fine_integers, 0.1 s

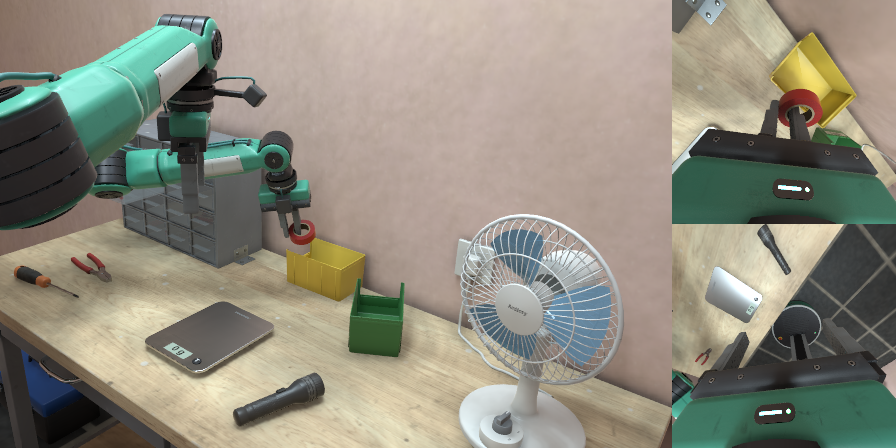R 565 49 409, 0 0 -100, 0 -100 0, 110. L 742 491 153, 19 18 -96, 97 -16 17, 17. Camera 644 -815 713, 14 91 -38, 99 -13 4
56457,4909,40936,31393,-11,-22,11000,74203,49147,15286,-23551,-20249,-4155,1653

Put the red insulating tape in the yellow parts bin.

56460,4905,40928,31407,-10,-15,11000,76917,50629,14795,-25414,-16820,-4446,0
